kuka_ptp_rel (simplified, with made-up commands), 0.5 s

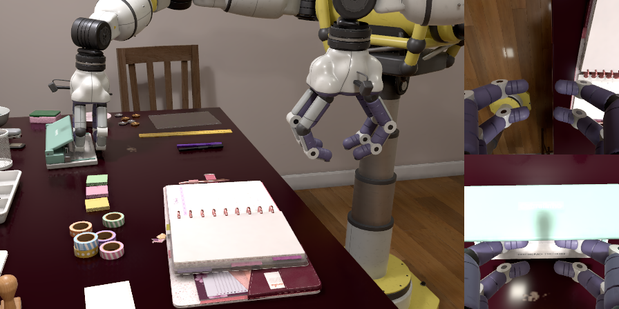R joints 98 28 -116 60 -78 72 -38, 935 -401 762, 9 -5 -99, -38 -92 1, 47, tips 29 -36 211, 29 36 211, -29 37 211, -29 -37 211. L joints 110 45 -110 99 -74 81 19, 700 340 890, -3 -4 -100, 86 -51 0, 48, tips 29 36 211, 29 -37 210, -29 -37 210, -29 37 210. Torso joints 544. Camera 1570 992 1267, -62 -71 -34, -76 65 1

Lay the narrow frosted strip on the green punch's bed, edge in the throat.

R: PTP_REL {A1 0.41, A2 0.44, A3 -0.51, A4 1.60, A5 -1.45, A6 -1.36, A7 1.66}
R: GRIP(49.8)
R: SET_index({index_x 0.0, index_y 0.9, index_z -0.5})
L: GRIP(47.8)
